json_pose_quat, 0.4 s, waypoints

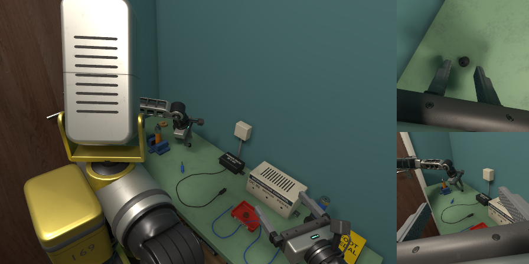R 335 -255 299, 34 94 -7, 94 -33 10, 110. L 497 324 45, 36 8 -93, -78 -52 -34, 38. Base. Camera -71 -407 766, 53 61 -59, 79 -62 6
{"right": {"position": [0.335, -0.255, 0.299], "rotation": [0.361, -0.578, -0.451, -0.577], "gripper": 0.110}, "left": {"position": [0.497, 0.324, 0.045], "rotation": [0.123, -0.859, 0.477, -0.139], "gripper": 0.038}, "base": [0.000, 0.000, 0.000]}

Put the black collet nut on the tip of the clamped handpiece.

{"right": {"rotation": [0.362, -0.577, -0.451, -0.576]}, "left": {"position": [0.507, 0.327, 0.027], "rotation": [0.020, -0.874, 0.484, -0.025]}}
